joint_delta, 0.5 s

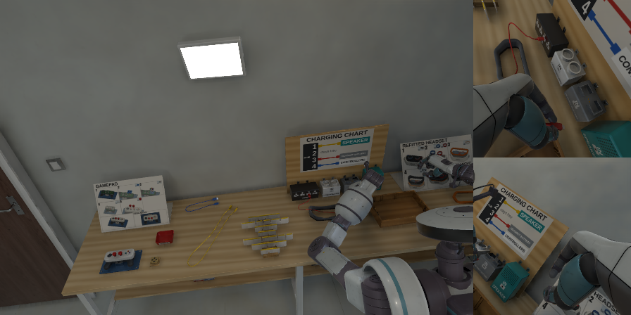R joints 88 73 -61 110 -131 24 -148, 814 -345 1074, 56 18 -81, 74 32 59, 8, tips 21 38 153, 24 78 155, 9 54 92. L joints 81 10 -49 86 22 -96 145, 885 -74 924, 48 -57 -66, -20 -81 55, 0, tips 18 -44 153, 25 -70 155, 9 -56 79. Torso joints 433. Base. Camera -443 583 2186, 82 2 -57, -6 -99 -12

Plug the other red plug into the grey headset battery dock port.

R499500500500499500501499t501499500i500499500m500501499 L527446419426360410622500t505479493i504524490m500500500 B500500500
